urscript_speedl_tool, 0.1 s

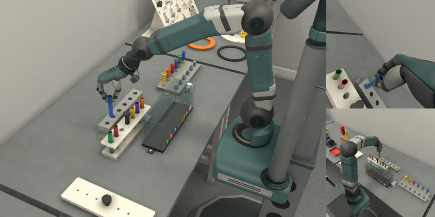R -175 764 1031, -4 100 1, -99 -4 16, 7, tips 15 35 124, 21 56 125, 4 58 125. Base. Camera 938, 1 62 79, 100 -2 0

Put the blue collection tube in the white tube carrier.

speedl(in_tool([0.085, -0.123, 0.029, 0.02, 0.04, -0.19]), a=5)
rq_move(255)
set_thumb([0.000, 0.000, 0.000])
set_index([0.000, 0.000, 0.000])
set_middle([0.000, 0.000, 0.000])
set_base([0.000, 0.000, 0.00])
